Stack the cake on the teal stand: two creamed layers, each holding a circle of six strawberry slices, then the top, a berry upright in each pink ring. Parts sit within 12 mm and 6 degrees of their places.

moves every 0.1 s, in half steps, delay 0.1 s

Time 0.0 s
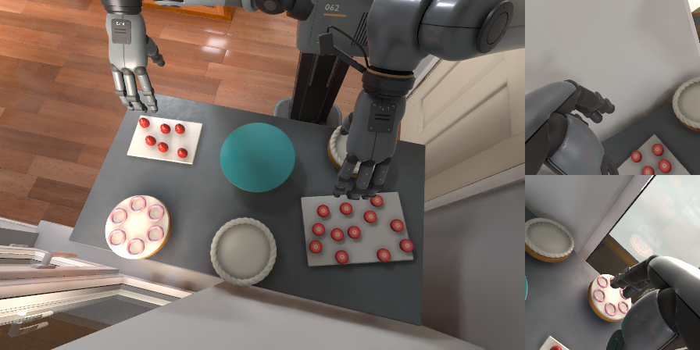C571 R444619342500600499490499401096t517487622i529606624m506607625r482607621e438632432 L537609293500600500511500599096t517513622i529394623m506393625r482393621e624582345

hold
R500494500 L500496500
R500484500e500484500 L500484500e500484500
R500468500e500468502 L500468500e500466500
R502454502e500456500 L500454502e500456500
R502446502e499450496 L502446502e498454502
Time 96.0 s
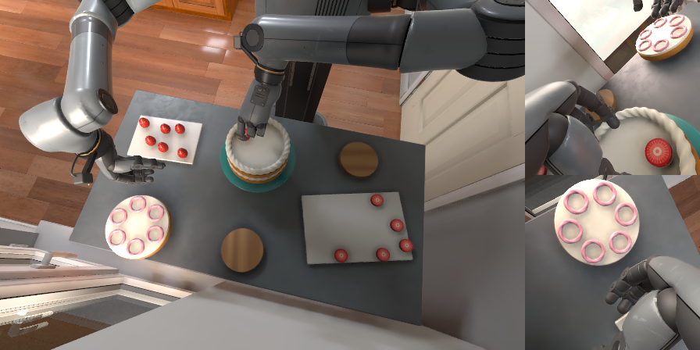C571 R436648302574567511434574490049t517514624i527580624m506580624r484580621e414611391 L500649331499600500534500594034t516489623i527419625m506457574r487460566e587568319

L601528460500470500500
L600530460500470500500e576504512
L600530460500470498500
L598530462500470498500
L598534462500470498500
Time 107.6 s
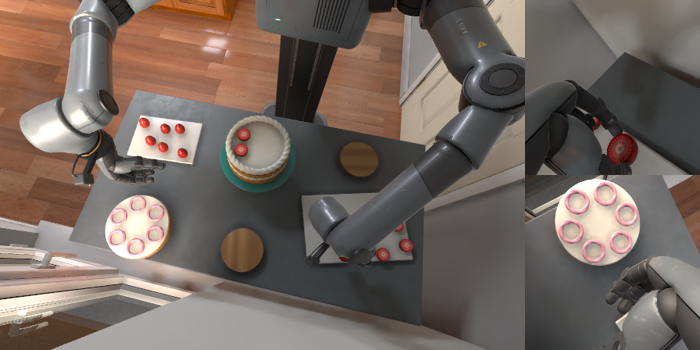C571 R437648302574567511434574490049t517514624i527580624m506580624r484580621e414610391 L556677257500600500409500541017t516478623i525432625m506456570r487460562e597589314

L466418549500492500500t501497500
L455438567500492498500t500496499i500504499
L446458580502494500500t500495499i500505499
L443472586502494500500t500494499m500500499r500500499e476478501
L441476589500492500500t501494499i500506499m500500498r500499498
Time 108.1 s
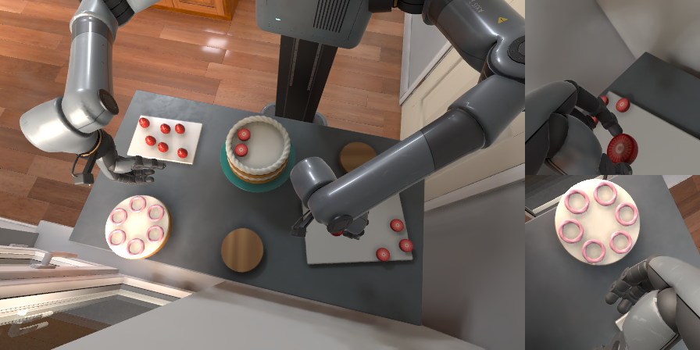C571 R437648302574567511434574490049t517514624i527580624m506580624r484580621e414611391 L544661276499600500406500535017t517477623i525432624m506456568r487459561e596580316

L442478591502492500500
L441480589502494500500r500499498
L440484589502494500500m500500499e448478503
L440488591502494500500e435466509
L440488591500492500500e433470511
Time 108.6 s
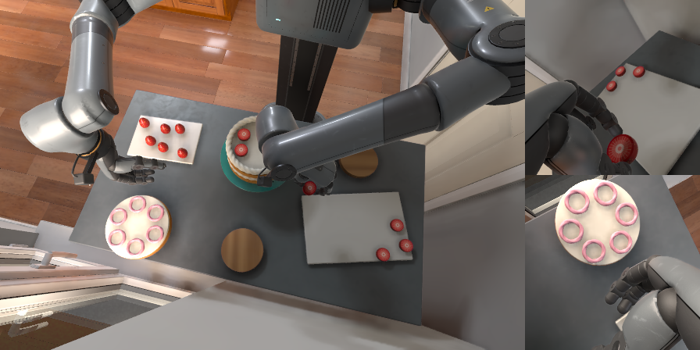C571 R437648302573567511434574490049t517514624i527580624m506580624r484580621e414611391 L528656300500600500404500529016t517476623i525433624m506456566r487458558e583575316

L440492591500492500500e437488509
L441496589502494500500e433490513
L442498591502494500500e428486520
L442498591500492500500e430496520
L441500589500492502500e434508519
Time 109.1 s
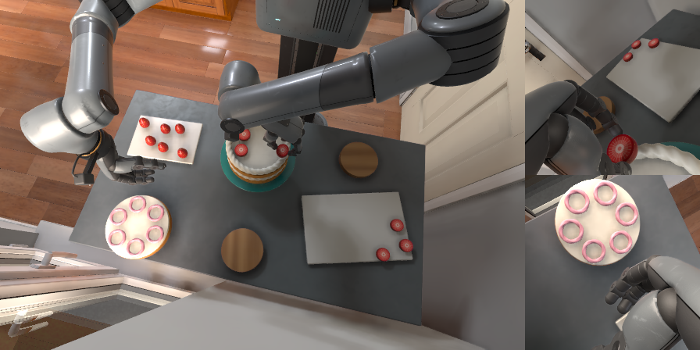C571 R437648302573567511434574490049t517514624i527580624m506580624r484580621e414610391 L512655326501600499402501522015t517476623i525433624m506456566r487458558e564572321

L443510585502494502500e434516521
L450520577502496500500
L468532549
L487540520500498502500
L499528504
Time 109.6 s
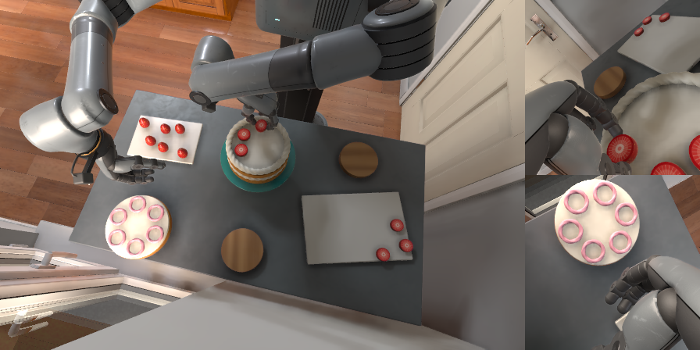C571 R436648302574567511434574490049t517514624i527580624m506580624r484580621e414611391 L501661342501600499402501518015t517476623i525433624m506456566r487458558e550577325

hold
hold
hold
L500504498t501496499i500504499
L501510496t500499500i500501500
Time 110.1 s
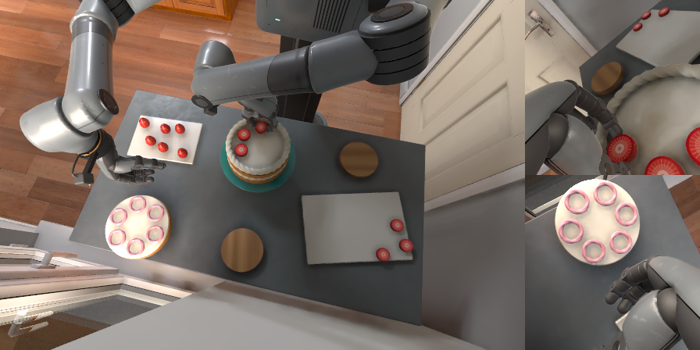C571 R437648302574567511434574490049t517514624i527580624m506580624r484580621e414611391 L501663342500600500402500518015t517476623i525433624m506456566r487458558e550578325

Lt500501500i500499500
Lt500501500
L500498500t500502500i500498500
L500494500t500503500i500498500
L500486500t500506500i500494500m500500501r500501501
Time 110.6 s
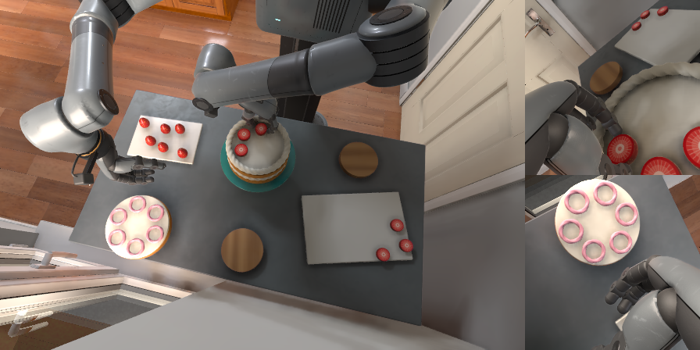C571 R437648302574567511434574490049t517514624i527580624m506580624r484580621e414611391 L501663341500600500402500518019t516479623i526430625m506456566r487458558e550578325

L500474500t500510500i501489500m500500505r500501504
L502450500500502500500m500500506r500501505
L509432495500504500500i501493500m500500506r500501506e519448507
L537442477500504500500m500500505r500501505e543436502
L567464457500506500500e569450489
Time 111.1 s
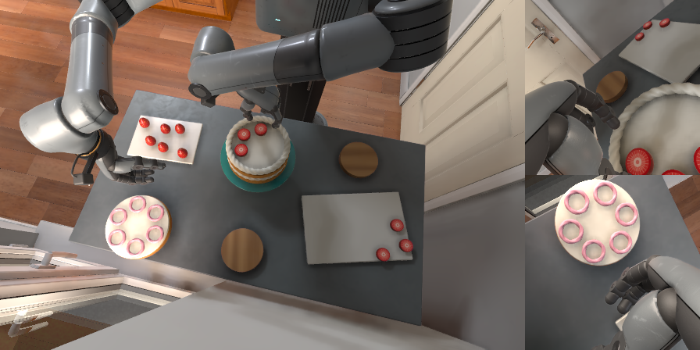C571 R436648302574567511434574490049t517514624i527580624m506580624r484580621e414610391 L505651339500600499402500520034t516488623i527419625m506456573r487460565e556568325

L585492446502506500500e582472481
L593514441500506498500e586488478
L591524441500506498500e584496482
L589524441500506498500
L589524443500506500500
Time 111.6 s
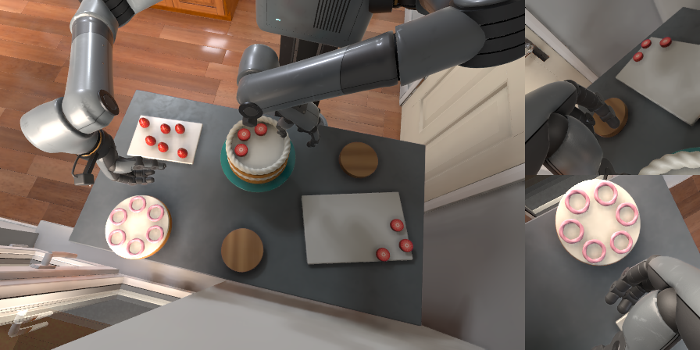C571 R437648302574567511434574490049t517514624i527580624m506580624r484580621e414611391 L528653323500600500404500526035t516489623i527419625m506456574r487460566e579564321

L591526443500506500500
L591528443500506498500
L589530443500506498500
L585532444498506500500
L585534446498506500500
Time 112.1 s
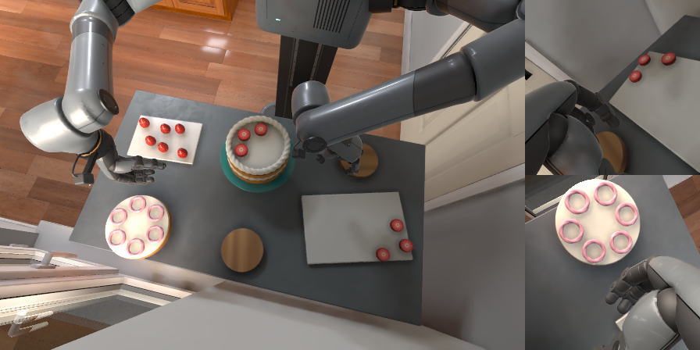C571 R437648302574567511434574490049t517514624i527580624m506580624r484580621e414611391 L551660309500600501405499532035t516489623i527419625m506456574r487460566e597565321

L587536446500506498500
L585538446500506498500
L583540446500506500500
L585540446498506500500
L585540446498506498500
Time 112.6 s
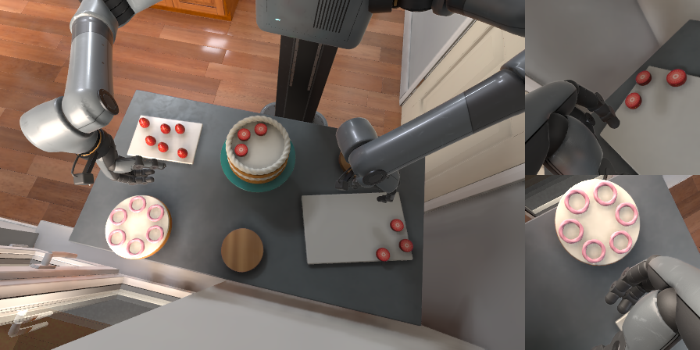C571 R437648302574567511434574490049t517514624i527580624m506580624r484580621e414611391 L576672292500600500407499538035t516489623i527419625m506456574r487460566e618571326

L585540446500506498500
L583542446500506500500
L580544449498506500500
L561544461498504500500
L541542474e512528498
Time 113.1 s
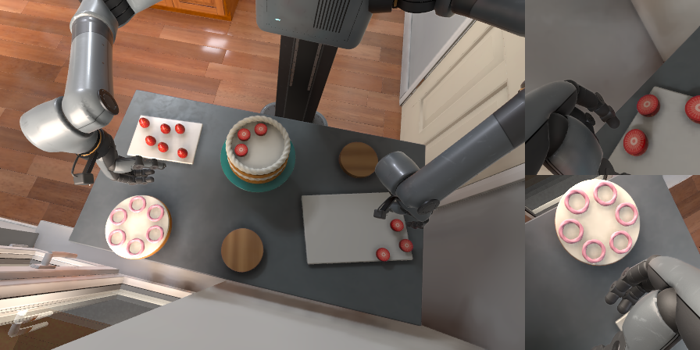C571 R437648302573567511434574490049t517514624i527580624m506580624r484580621e414611391 L598684279500600501409500542035t516489623i527419625m506456574r487460566e626576329

L518526487498502500500
hold
hold
hold
hold
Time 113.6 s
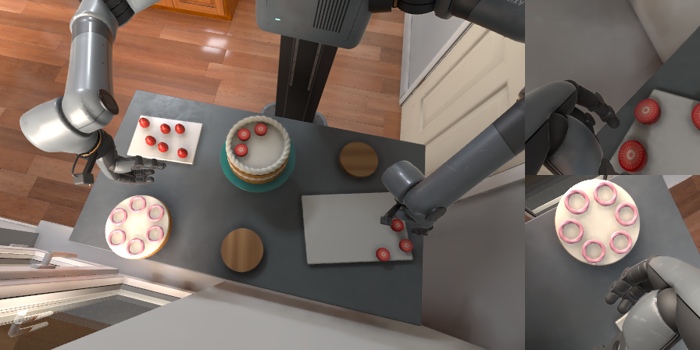C571 R437648302574567511434574490049t517514624i527580624m506580624r484580621e414610391 L600687277500600500410500543035t516489623i527419625m506456574r487460566e627579329

hold
L500512498t501494500i500505500
L500524498
L500526500i499505500
L500522500t500496500i500505500
L500512500i500504500
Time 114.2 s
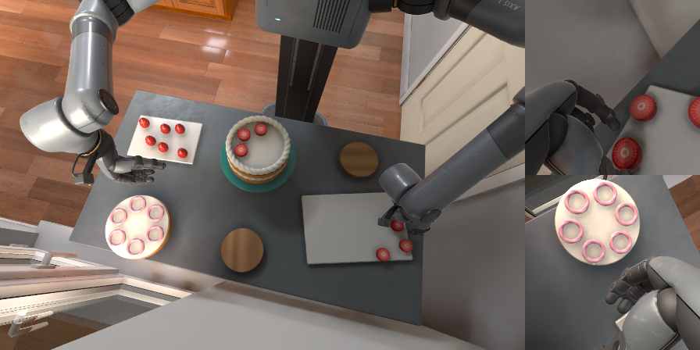C571 R437648302574567511434574490049t517514624i527580624m506580624r484580621e414610391 L600691277500600500410500543027t517484623i526423625m506456574r487460566e626581327

Lt500497500i500504500
Lt500497500i500504500
Lt500497500i500504500
Lt500496500i500504500
Li500504500
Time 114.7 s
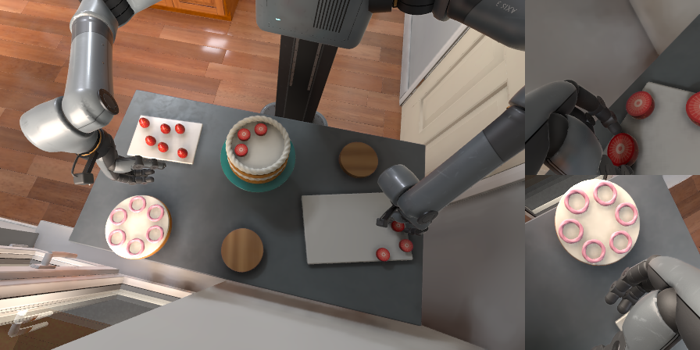C571 R437648302574567511434574490049t517514624i527580624m506580624r484580621e414610391 L600693277500600500410500543020t517479623i526429625m506456574r487460566e625582327

L498498502t500501500i500501500
L490478503502498500500t500497499i500504499m500500499r500500499
L479456507t501494499i500506498m500500497r500500497
L452446517500494500500i500505499
L425448530500490500500t501494499i500505499m500500497r500500497
